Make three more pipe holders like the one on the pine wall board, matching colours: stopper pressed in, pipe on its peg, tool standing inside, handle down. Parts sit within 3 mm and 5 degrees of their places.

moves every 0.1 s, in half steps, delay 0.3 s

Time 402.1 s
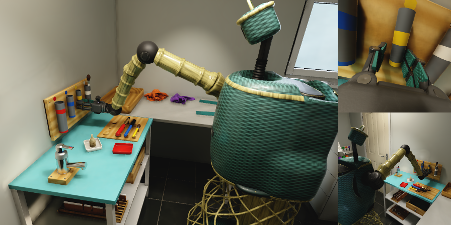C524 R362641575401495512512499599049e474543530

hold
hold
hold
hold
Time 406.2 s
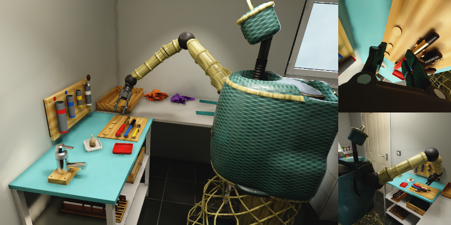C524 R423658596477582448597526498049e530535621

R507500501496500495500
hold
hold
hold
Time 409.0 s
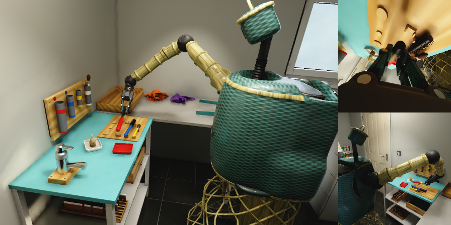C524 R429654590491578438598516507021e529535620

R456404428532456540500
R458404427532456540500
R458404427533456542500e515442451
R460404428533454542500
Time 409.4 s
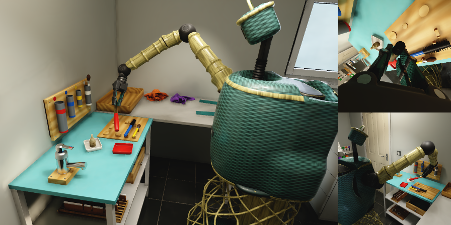C524 R419634576484588455582537543021e530518608

R460402428531454543500
R460404426530456541500
R459406424532458540500
R458406422531458539500
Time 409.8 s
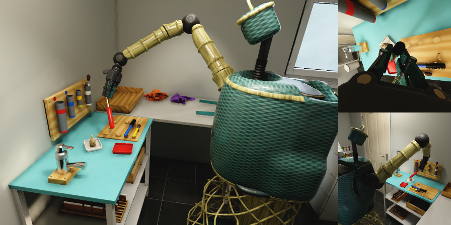C524 R410614560469590470548542577021e532505597

R460406422528460538500
R458406422528460538500e506474464
R460410426528462538500e501480469
R462418432524466533500
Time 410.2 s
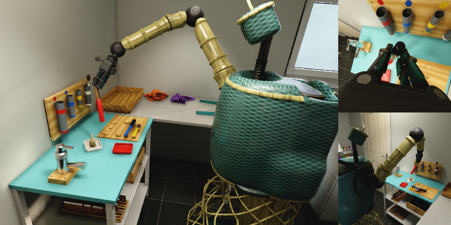C524 R401594544451585478508530595021e535495586

R470432443519472527500
R483460468512484517500
R495486489
hold
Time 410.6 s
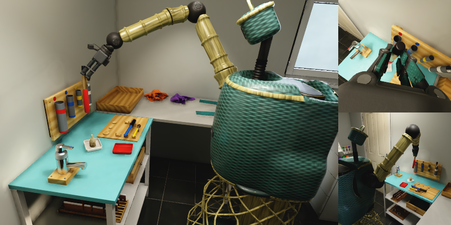C524 R392575528437574478476508597021e535490578

hold
R500500500500498500500
R496496500
R473476499501500497500
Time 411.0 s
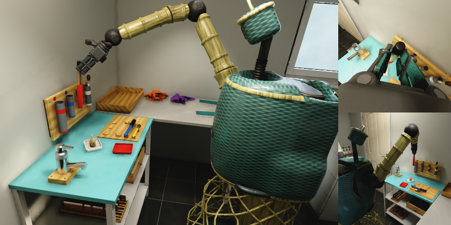C524 R389570524433571477469501595021e535489576

R446454496
R429442493503502497500
R422444494503502497500
R419458495
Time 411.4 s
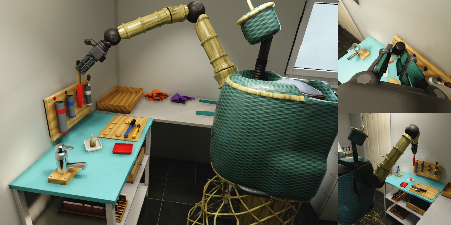C524 R387568524434571477468500595021e533491577

R418478498
R429504499e441540485
R449520499
R476526500
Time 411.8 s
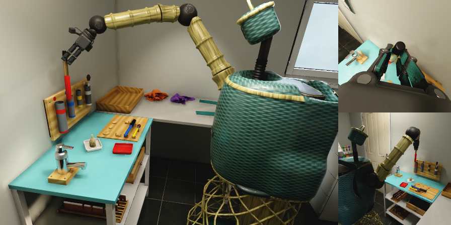C524 R371557523436574479469500595021e521496572

R497524499
R506520499500500500500
R506518499
R504522498
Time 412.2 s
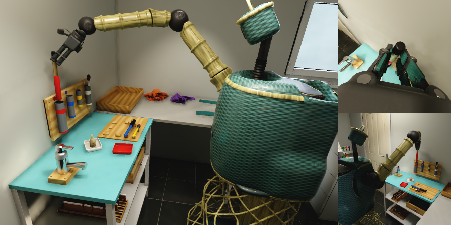C524 R359561523436574479469500595021e511503569

R504528498
R502538499
R502552499
R499572498
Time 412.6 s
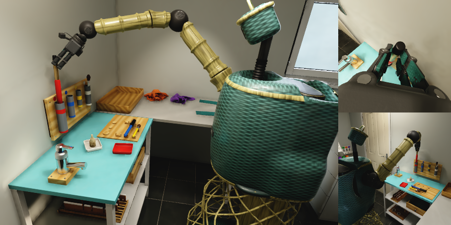C524 R360565523436574479469500595021e511503570

R497584499
R499588498
R500584500e478524501
R502570499e481522502
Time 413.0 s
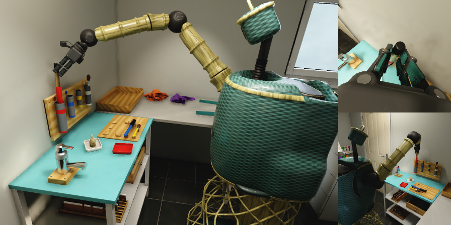C524 R360577523436574479469500595021e509505570

R500550500
R502536499
R501530497
R501516497
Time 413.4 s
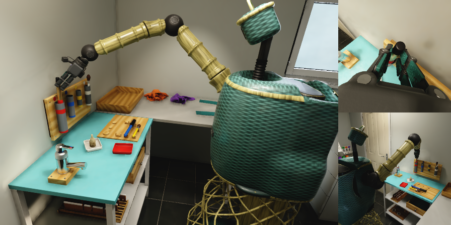C524 R360595523436574479469500595021e505510570

R500504500
hold
hold
R501500497500500500507
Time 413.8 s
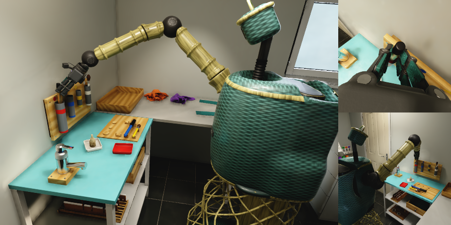C524 R360601523436574479468500595021e503512569

R502502495
hold
hold
hold
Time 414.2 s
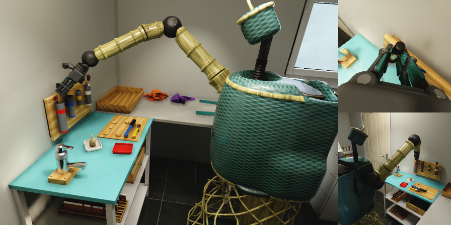C524 R360601523436574479468500595021e503512569

R500500500500500500510
hold
R500500500500500500510
hold
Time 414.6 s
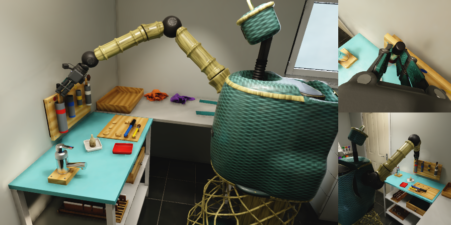C524 R360602522436574479468500595021e503512569

hold
hold
hold
hold
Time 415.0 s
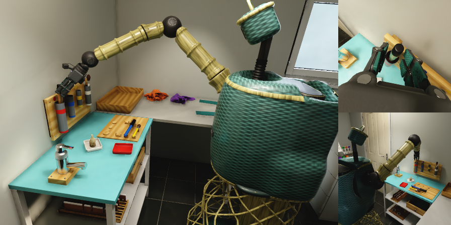C524 R360602523436574479468500595041e503512569

hold
hold
hold
hold
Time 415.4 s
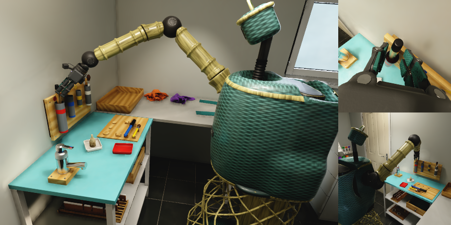C524 R360602523436574479468500595041e503512569

hold
hold
hold
hold
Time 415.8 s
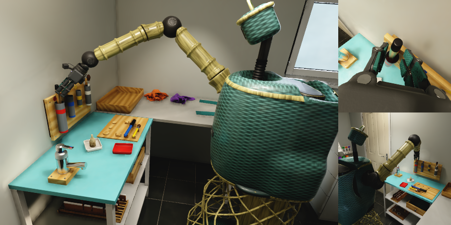C524 R360602523436574479468500595041e503512569

hold
hold
hold
hold
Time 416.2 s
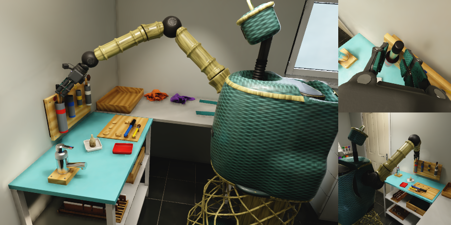C524 R360602523436574479468500595041e503512569

R507498501
R536486512499502498500
R569478526496506495503
R589498541486518484500
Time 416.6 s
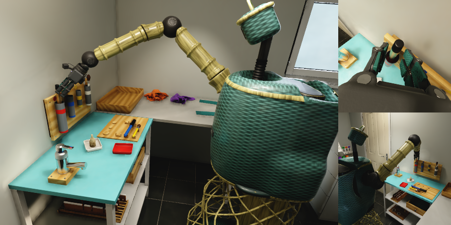C524 R360602523436574479468500595041e503512569

R593534554475532470505
R586564562468542460500
R582574564467546456503
R584572563466548454500e519516551
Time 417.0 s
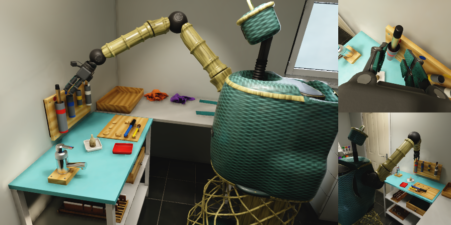C524 R372600528438576479475506597044e512505573

R584570563464548455503
R582574564464548455500
R582576564464548455503
R583572561466548454500
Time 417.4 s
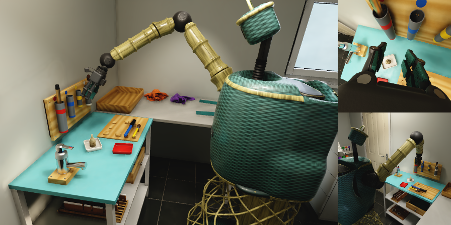C524 R390613541455587477513531594050e518505582

R584570563466548454500
R582570564465548457503
R582574564465548457506e527552573
R582574564464548455500e527558573
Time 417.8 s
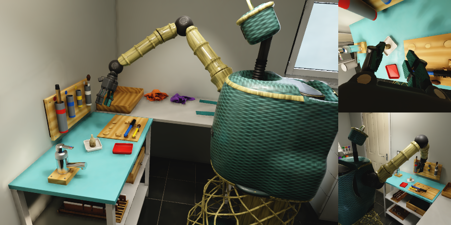C524 R408629555474591467555542572056e522511595

R581570562464548455500e530558570
R580568560465548457503
R579566558466546459505
R571560554470540463500
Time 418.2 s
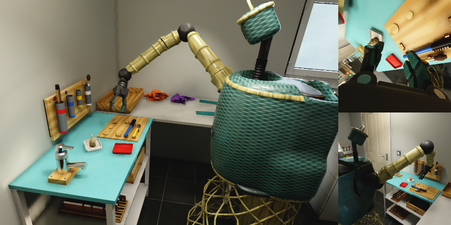C524 R426644569487586450588533535062e528521610

R556548545475534470500
R530526523487520482500
R511508506
hold
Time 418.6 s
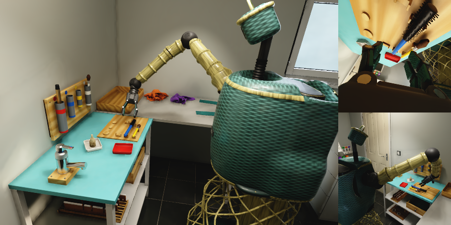C524 R442658581492574433600508497067e536533623

R500498496500498500500
hold
hold
R497518493500500500481
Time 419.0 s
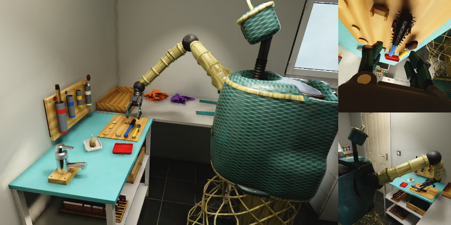C524 R446662585491571430599500487067e538536626

R495536485500498500480
R496542486
R498538495
R501534497
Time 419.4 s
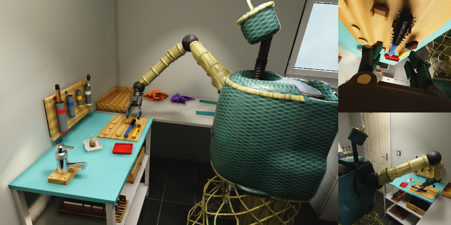C524 R446663584491570430599500488067e537537626

R502532499
R499518498
R499506498
hold
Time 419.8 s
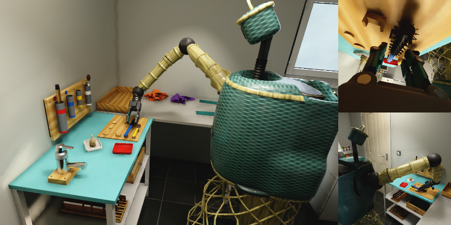C524 R445671582492570429599500489047e532543626

hold
hold
R500498500502500499460
R500498500500500500460e506502504
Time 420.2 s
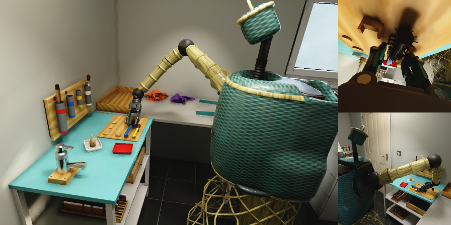C524 R445674582492570429599500489047e531545627

R499498498500500500490e507504506
R502498499501500502490e503502503
R501494497501500502490e504494500
R499466498e512478497
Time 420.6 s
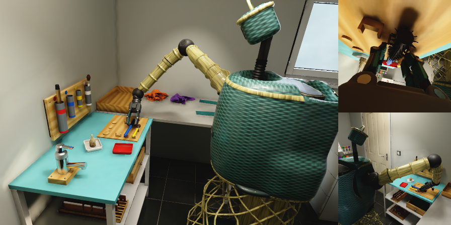C524 R445674582492570429599499489046e532545627

R494434496504496505500e517456490
R474414486514482516500e508440474
R451406474524468529500
R431402465531458539500
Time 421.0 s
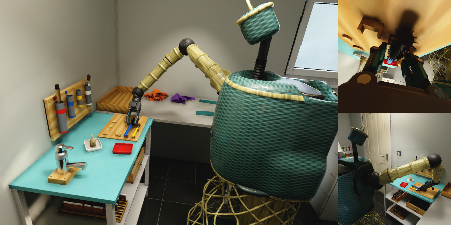C524 R445670583492571430599500489046e533543627

R423396462535456543500
R422396463536454545500
R422396465536454545500
R420398464536454545500
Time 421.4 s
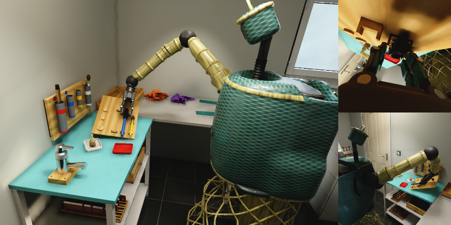C524 R434651577492581441597521516046e532529619

R422396463536454545500e500450452
R423396462534452546500e503458459
R422394463534452546500e502462462
R421394466534454546500e501464464
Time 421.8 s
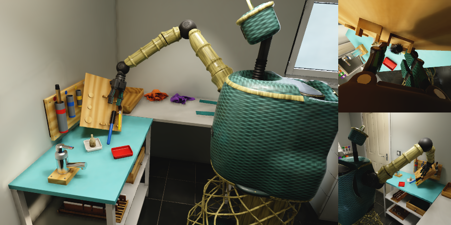C524 R417630570482590460574539555046e529515605

R422398463534454546500
R422396463532454547500
R423394462532454547500
R422394465532454547500
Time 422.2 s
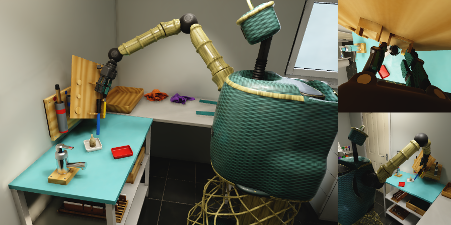C524 R399608562465590475534537586046e528506595

R425398466534454546500
R431410470530460541500
R445426477524466533490
R466458487514480520463e492518512
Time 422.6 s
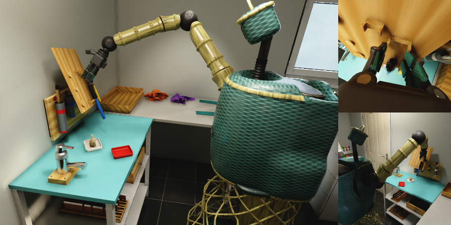C524 R382586554445581481491517598046e527502589

hold
R500504500
hold
hold
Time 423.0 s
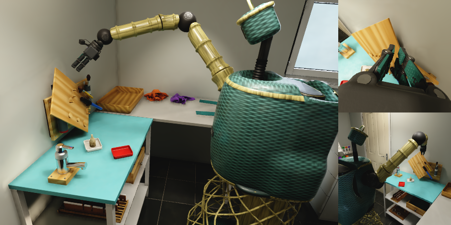C524 R372573550434572480469499595000e525504589

R499498498500500500500
hold
hold
R502500499
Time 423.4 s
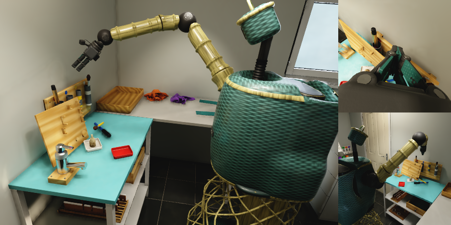C524 R373574550434572480469499595000e525505590

hold
hold
hold
hold
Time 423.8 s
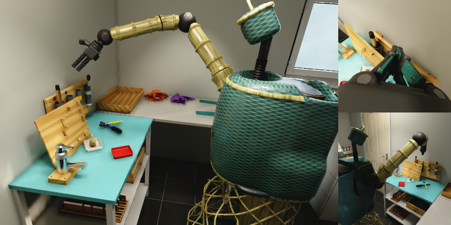C524 R372574550434572479469499595000e525505590

hold
hold
hold
hold
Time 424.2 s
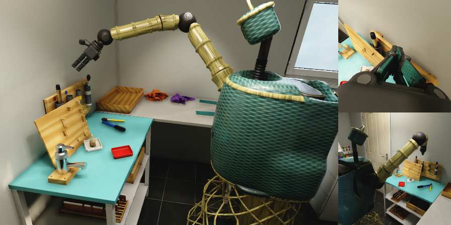C524 R372574550434572479469499595000e525505590

hold
hold
hold
hold
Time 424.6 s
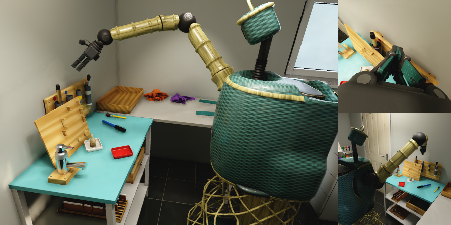C524 R372574550434572479469499595000e525505590

hold
hold
hold
R512524503485524496510
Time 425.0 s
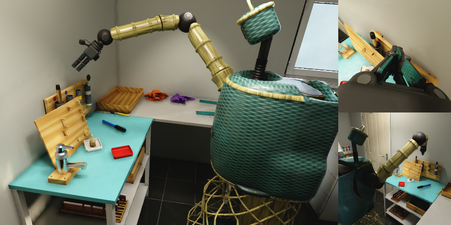C524 R372574550434572479469499595000e525505590

R526548508468548493500
R535560510459560492500
R539562513456564491506
R539566517454568490500
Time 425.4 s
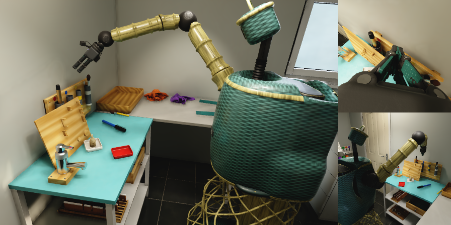C524 R374577551433572482481507598004e525503588

R536568517453568488505
R535566515456566489500
R538568516456566489505
R538568516455568492500
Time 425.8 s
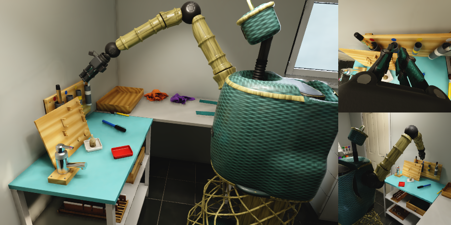C524 R382591554430571491528539588019e527492572

R538568516454568497506
R538568516455568503500
R538566516456568505505
R538566516457568507500
